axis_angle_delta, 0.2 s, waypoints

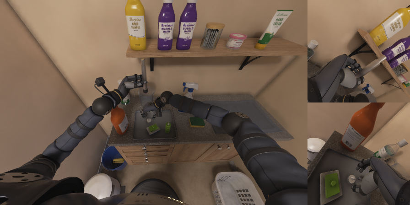R 524 103 937, -1 0 -100, 12 99 0, 44, tips 15 17 124, 24 76 125, 6 76 126, -10 40 66, -22 39 59. L 541 122 1222, 43 -90 0, -90 -43 0, 16, tips 15 -31 124, 21 -63 125, 4 -62 125, -12 -62 122, -28 -59 109. Base. Head 8 47. Camera 129 12 1520, 67 10 -74, 14 -99 0

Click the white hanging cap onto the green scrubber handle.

right position: 0.1 0.0 -0.2; rotation: 0.33 -0.19 0.93 0.8; gripper: 4.5; thumb: 0.0 -0.1 0.0; index: 0.0 0.0 0.0; middle: 0.0 0.0 0.0; ring: 0.0 0.0 0.0; little: 0.0 0.0 0.0
left position: 0.0 0.0 0.0; gripper: 0.1; thumb: 0.1 -2.0 -0.7; index: -0.1 1.0 -0.3; middle: 0.0 0.6 -0.3; ring: 0.0 0.2 -0.1
base: 0.0 0.0 0.0
